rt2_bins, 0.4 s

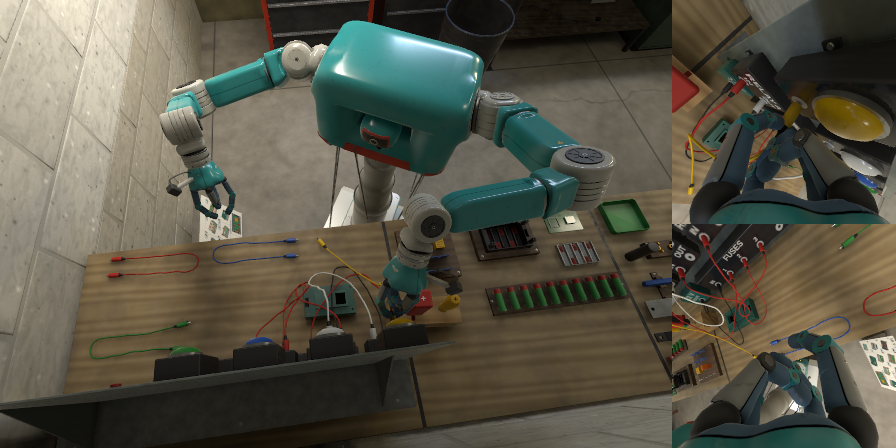R 516 -279 1107, 43 42 -80, -57 -56 -60, 0, tips 0 22 80, 15 0 123, 0 -7 98, -15 0 123. L 604 178 1163, 65 5 -76, 60 57 56, 0, tips 0 -22 80, 9 0 120, 0 8 97, -9 0 120. Base. Camera 765 112 1860, -39 -15 -91, -37 93 1

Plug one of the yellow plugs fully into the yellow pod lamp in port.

0 128 128 128 128 128 128 255 128 128 128 128 128 128 128 128 128 128 128 128 129 130 128 100 112 129 255 128 128 128 128 128 128 128 128 128 128 128 128 128 128 128
